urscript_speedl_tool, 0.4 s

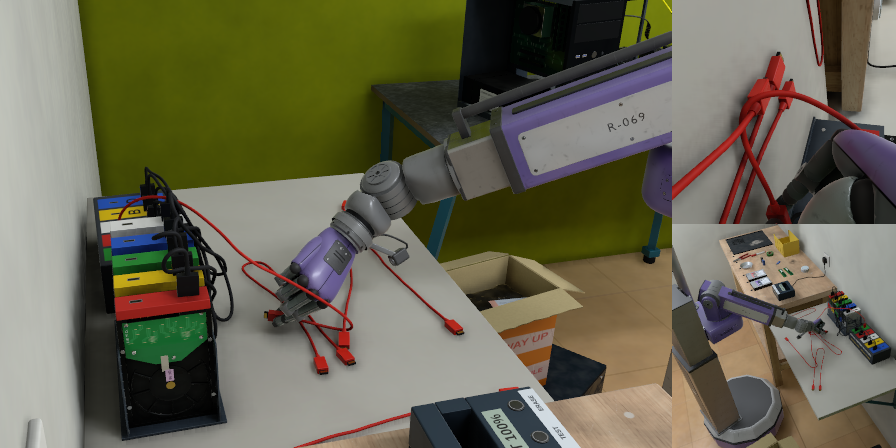R -66 581 923, -72 68 12, -12 4 -99, 0, tips 16 41 119, 16 62 122, 7 33 75, -8 28 66, -17 31 57. Base. Camera 604, 1 43 90, 100 -2 0

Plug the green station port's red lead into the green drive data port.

speedl(in_tool([-0.008, 0.017, -0.028, 0.00, 0.00, 0.00]), a=5)
rq_move(255)
set_thumb([0.003, 0.019, -0.006])
set_index([0.001, -0.020, -0.005])
set_middle([-0.001, -0.001, -0.003])
set_ring([0.000, 0.005, -0.001])
set_little([0.002, 0.000, 0.005])
set_base([0.000, 0.000, 0.000])
